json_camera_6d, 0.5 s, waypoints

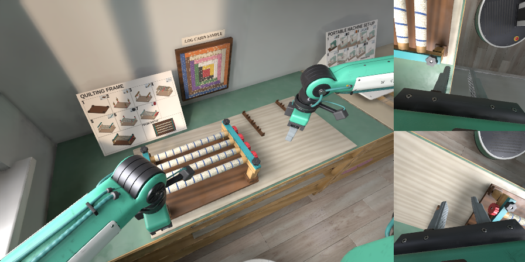R 336 5 647, 5 66 75, -54 65 -53, 48. L -91 225 479, 5 66 75, 38 68 -63, 37. Base. Camera 709, -5 -66 -75
{"right": {"position": [0.336, 0.005, 0.647], "rotation": [0.838, 0.377, -0.394, -0.543, 0.648, -0.534], "gripper": 0.048}, "left": {"position": [-0.091, 0.225, 0.479], "rotation": [0.925, -0.310, 0.218, 0.376, 0.681, -0.628], "gripper": 0.037}, "base": [0.000, 0.000, 0.000]}

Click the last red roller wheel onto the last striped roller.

{"done": true}
